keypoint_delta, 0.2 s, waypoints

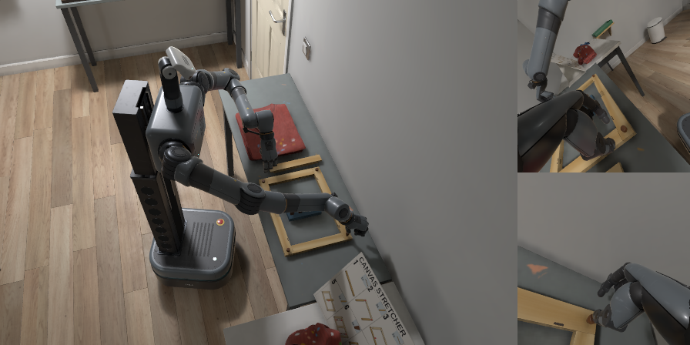R 422 1517 858, 0 100 0, 100 0 0, 12, tips 17 27 124, 25 67 125, 6 44 75, -13 40 66. L 56 1472 1161, 0 100 -1, -25 1 97, 15, tips 17 -25 124, 25 -68 125, 6 -44 75, -13 -40 67. Base. Camera 1575, 1 79 61, 100 -2 0

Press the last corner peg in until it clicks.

R499506500498500500506500500t500500500i500500500m500500500r500500499 L500500500497499504500500496t501501500i500500500m500500500r500500500 B500500500
